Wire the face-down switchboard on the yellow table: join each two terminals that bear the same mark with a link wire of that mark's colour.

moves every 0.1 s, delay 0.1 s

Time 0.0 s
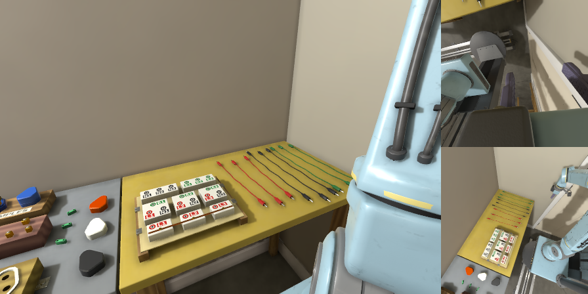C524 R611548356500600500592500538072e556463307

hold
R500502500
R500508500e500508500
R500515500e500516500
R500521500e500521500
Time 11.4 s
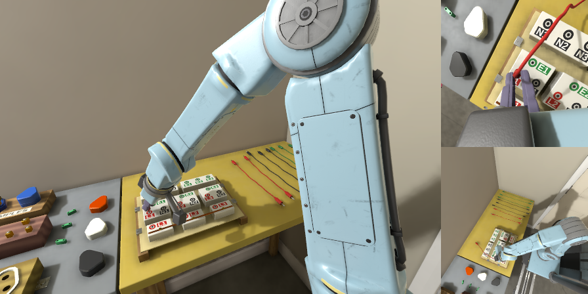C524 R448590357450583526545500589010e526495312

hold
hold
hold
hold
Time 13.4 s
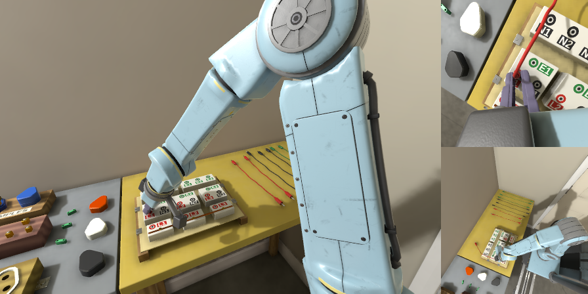C524 R448593357451583525545500589010e525495313

R500502499500500500512
hold
hold
R500501499
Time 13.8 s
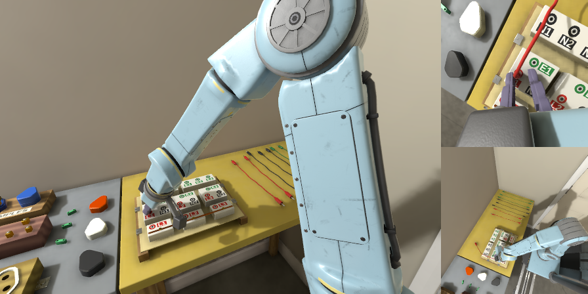C524 R448593357451583525545500589022e524495313

R500499499
R504493495499496498500
R509487491498492496500
R510487493497488493500
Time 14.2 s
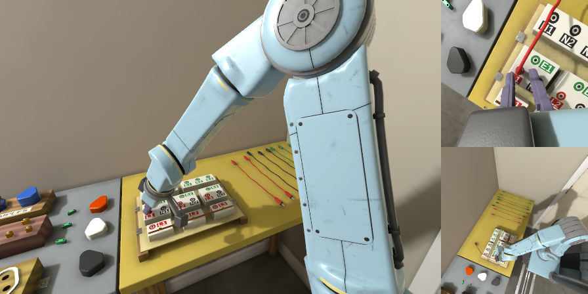C524 R450590355452585521540500592022e528495313

R509489495496485491500
R508490500496484491500
R508490504497484491500
R506493509498484491500
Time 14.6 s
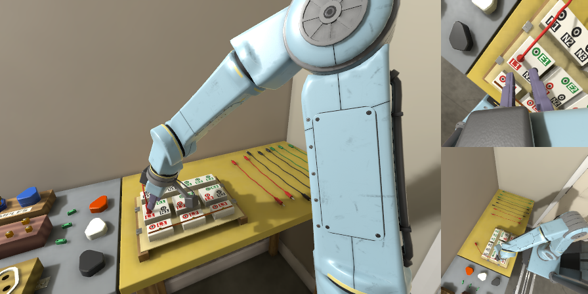C524 R453585354461592507518500598022e533495316

R505494511499484490508
R504496513499484490500
R503498514500484490500
R502499515500484490500
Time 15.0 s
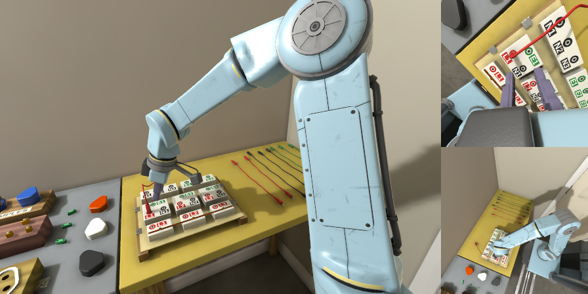C524 R455583360475597498493500600030e532499325

R501499514501485490500
R501499514502485490500
R501499514502484491500
R501500514502484491500
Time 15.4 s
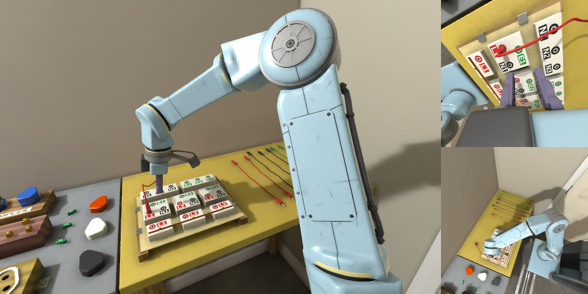C524 R455583366490599497469500595030e528503332

R500500515503484491500
R499500514504484491500
R501500515505484491500
R501500514506484491500
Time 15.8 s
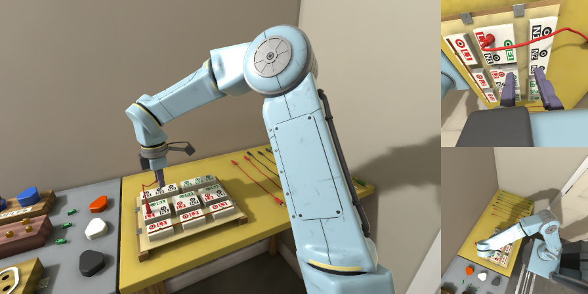C524 R455583373504600502447500585030e522507337

R500501515506484492500
R499501515506484492500
R500500515507484492500
R500500514507484493500
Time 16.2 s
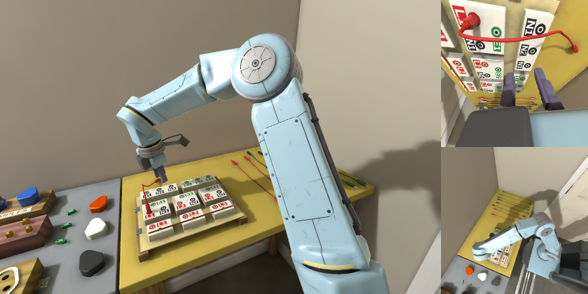C524 R455583380514598515428500569030e517508338

R500501514507485494500
R500501515508485494500
R499501515508484495500
R500501515509484495500
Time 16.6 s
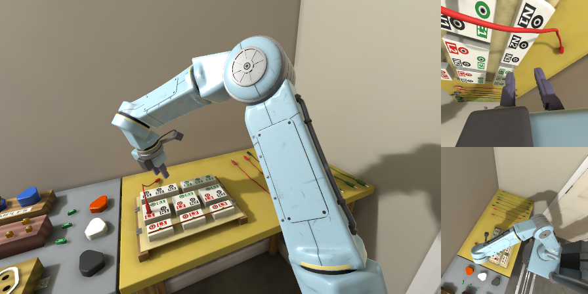C524 R455583386517594530413500550030e515509338

R500502514509484495500
R499503514509484496500
R499503514509484497500
R499503514509484497500
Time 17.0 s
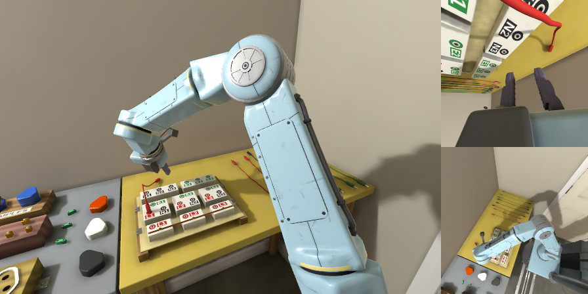C524 R454584393513588546404500527030e515508337

R499503512509486498500
R500503508506491499500
hold
hold
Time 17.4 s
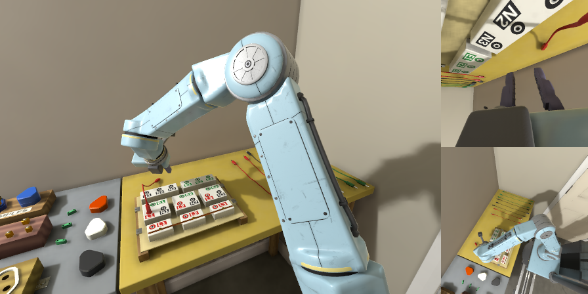C524 R454585396508583555401500513030e516508336

hold
R492508509503501500496
R484517518506502499500
R478524523507503499500
R478523524507504499500e473527521
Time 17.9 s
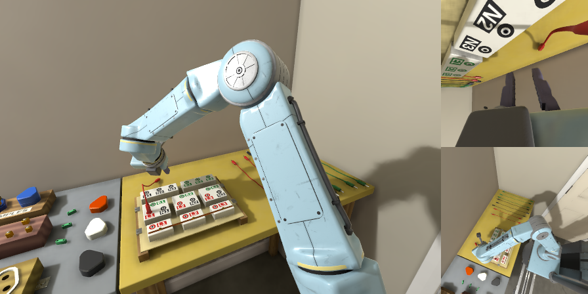C524 R449590401509580560401500515026e508514341

R480522523507503498500e475526519
R483519519506502498500
R490509510504501500500
R497503503
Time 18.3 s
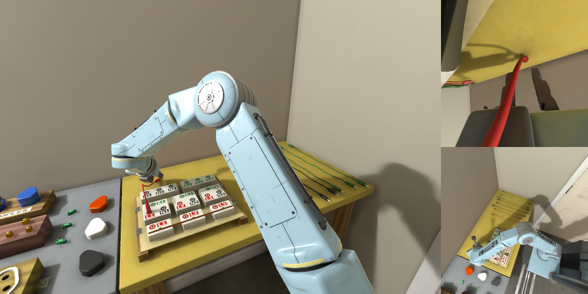C524 R441599410513574566402500519026e499523347

hold
hold
R498508504498498500495
R496516507496497500500
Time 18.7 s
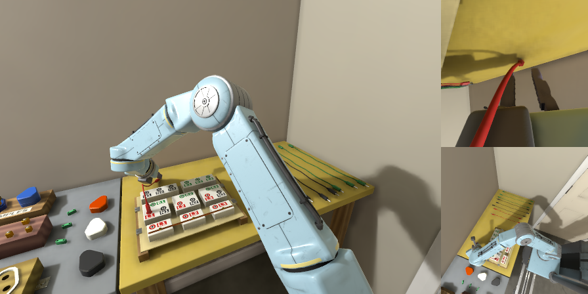C524 R440599410513573567402499519026e499524348

R497517506497498500500
R499511502499499501500
R500506500
hold
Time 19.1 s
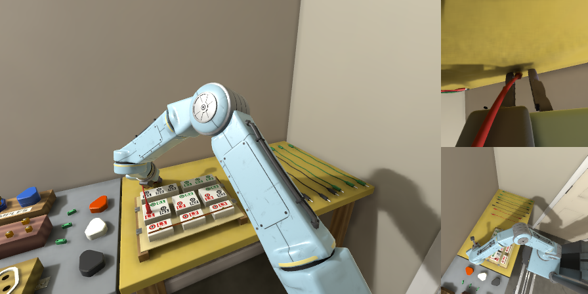C524 R439605412510576564401500516021e499526350

hold
R500503500499500500478
hold
hold
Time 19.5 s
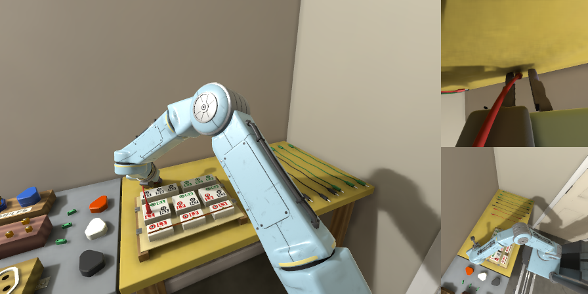C524 R439605412510576564401500516017e499526350

hold
hold
hold
hold
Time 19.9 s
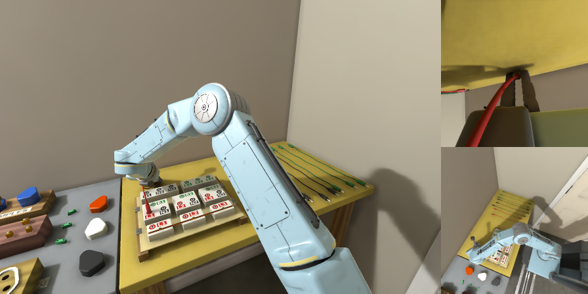C524 R439605412510576564401500516010e499526350

hold
R501490498496504501500
R501476496491508502500
R502468494488511503500
R501469493487512504500
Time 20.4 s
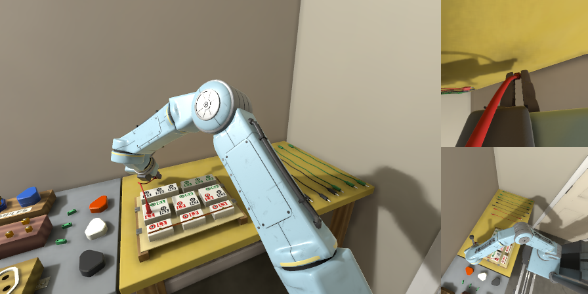C524 R440597410515583554404500527010e500524349

R501470492487513505500
R502471489487513505500
R503473485487513506500e506497499
R504476480488513507500e509494499
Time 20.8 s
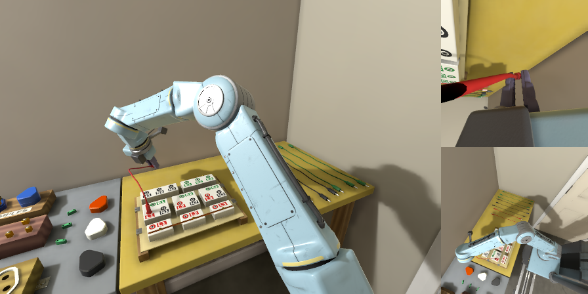C524 R441584405516593533411500545010e502523348

R505481476488513507500
R505486472488513508500
R506492471489513509500
R506495469489514509500
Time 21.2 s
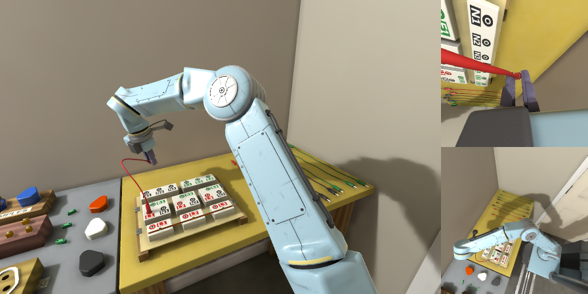C524 R444577394509599513421499562010e509518346

R506498468489513509500
R506501468490513510500
R506500468491513511500
R506500467491513512500
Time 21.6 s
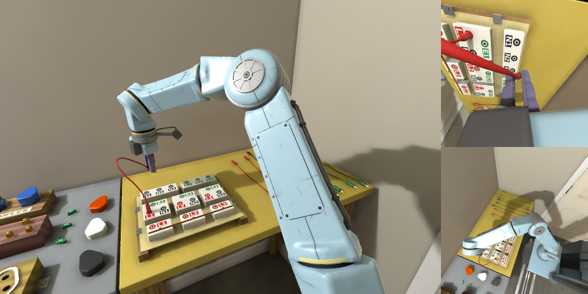C524 R447577380496600497436500577010e519511343

R506501468491513512500
R506500469492513512500e528487486
R506500468493513512500e528486483
R506500468494513513500
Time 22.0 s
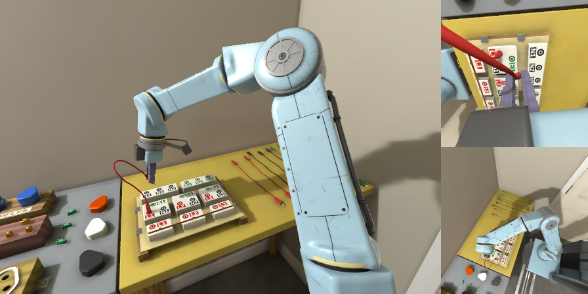C524 R450577365476596487452500588010e531505336

R505501469494513513500
R506501468494513513500
R505503469496513514500
R505507470497513514500
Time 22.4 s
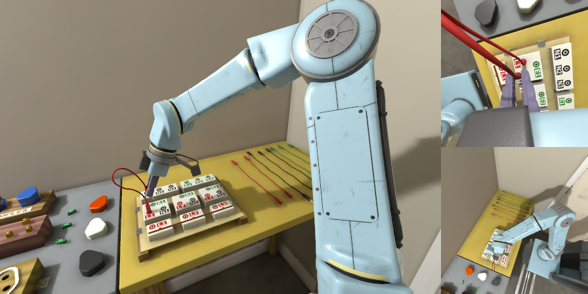C524 R453578352455588486471500596010e542499326

R504514476497513514500
R502519483497512513500
R501513492498507508500
hold
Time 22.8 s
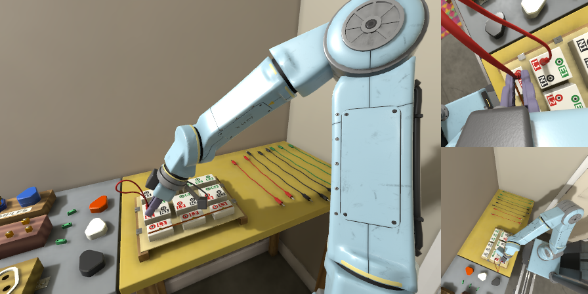C524 R454585344439579491486500599010e550500326

hold
hold
hold
R499507500
R498513500
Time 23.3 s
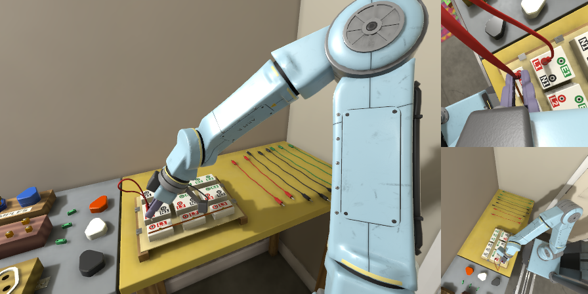C524 R454586344439578491486500599010e549500327

R498515500
R500512500
R500507500
hold
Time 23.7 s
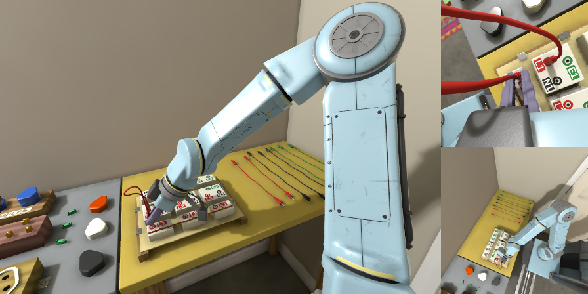C524 R454590344438578491486500599010e548502330

hold
R500507501
R500511501
R500512501
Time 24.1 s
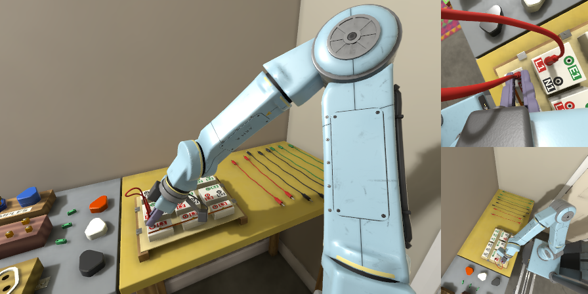C524 R454591344438578491486500599010e548502332

R500513501
R500513501
hold
R500505501
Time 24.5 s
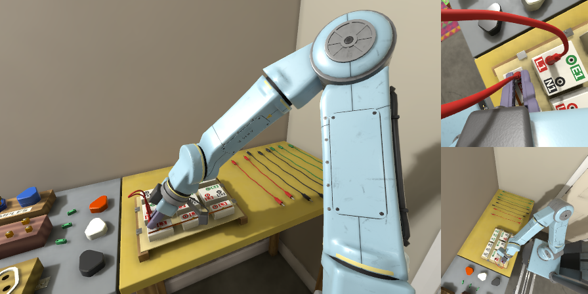C524 R454593344437577491486500599010e548503334

R500500501
R500499500
hold
hold
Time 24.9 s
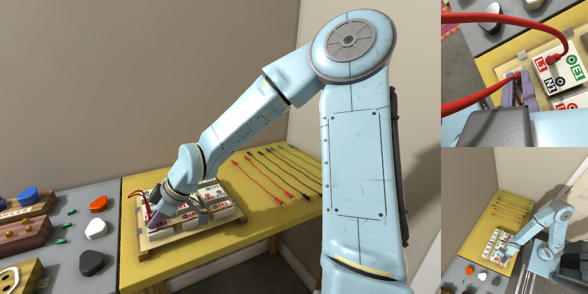C524 R454593344438578491486500599010e548503332

R500500500
R500501499501500499511
hold
hold
hold
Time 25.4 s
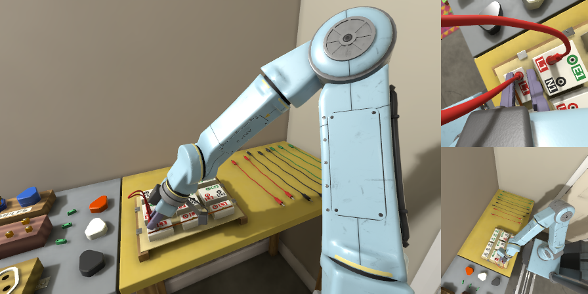C524 R454593344439579492486500599021e547502332

R502499500
R510489499500503497500
R520480499500506493505
R528479501500509489500
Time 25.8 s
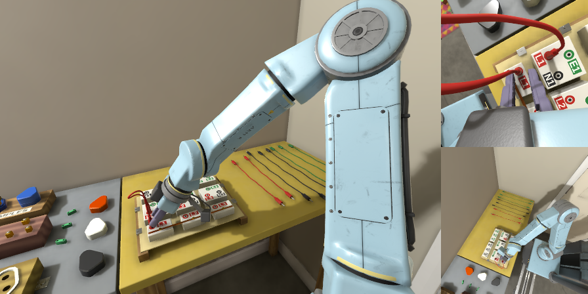C524 R458588343442582495491500600025e548498322

R532485507500511486500
R534491509500512484500
R534496510498512485500
R536498511498511485500
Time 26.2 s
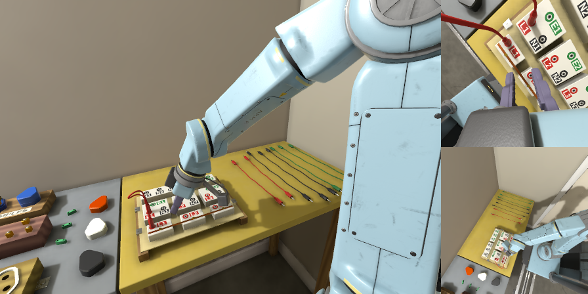C524 R472584347461592503509500600026e542491300

R536500511497511485500
R536501511497512485500
R536501512496512485500
R536501512495511485500
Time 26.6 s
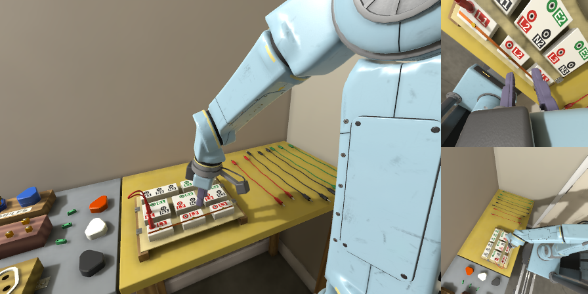C524 R488584353483599504526500597026e537490295

R537502513495511486500
R536502511495512486500
R535502511494512486500
R535502512492511486500
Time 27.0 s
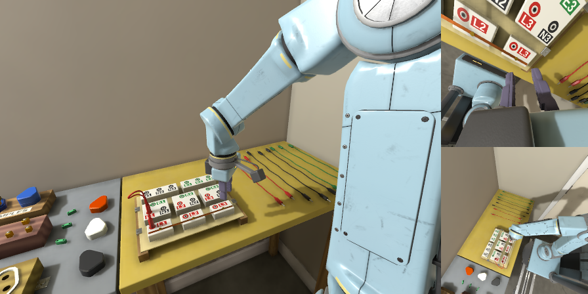C524 R503584358504600498543500590026e542492303

R536502512492511486500
R536502512492512487500
R535502512491512488500e515511529
R535502513490511488500e516512530
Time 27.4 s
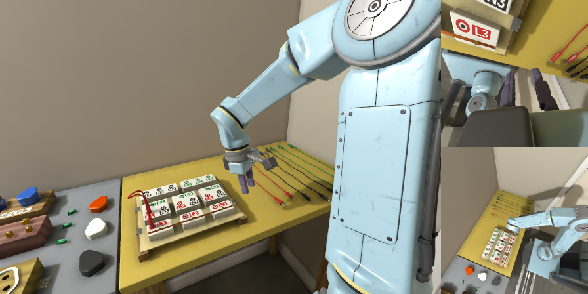C524 R519585364522596484559500581026e548495315

R535502512490511488500e513512529
R534502511490511489500e512513528
R534502512490511489500
R535502512489512490500
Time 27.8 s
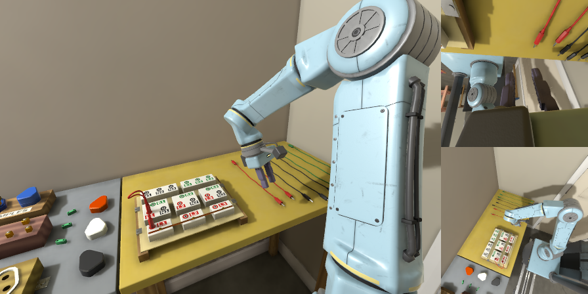C524 R534585370534587465572500569026e553501327

R534503512488511491500
R534505512488511491500
R533508512487512491500
R531512511487511492500
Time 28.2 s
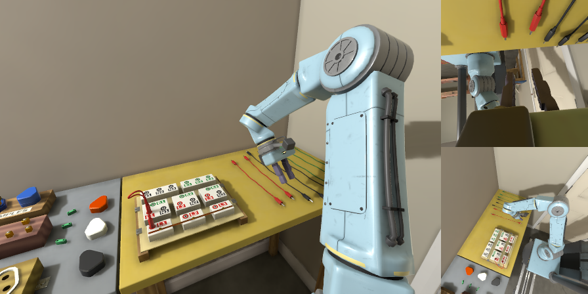C524 R549588376537574444583500555026e557509340

R529517510487511493500e512527531
R526522509487511493500e513531532
R521524508488510494500
R511516504493506497500
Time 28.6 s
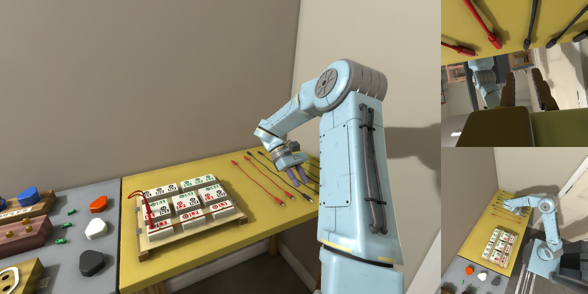C524 R560596380533558425591500541026e561522353

hold
hold
hold
R505509498500500500494
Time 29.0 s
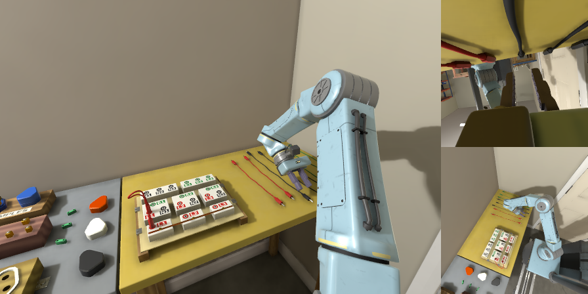C524 R561598381532556424592500539026e561523355

R510517496
R508518497
R503514498
hold
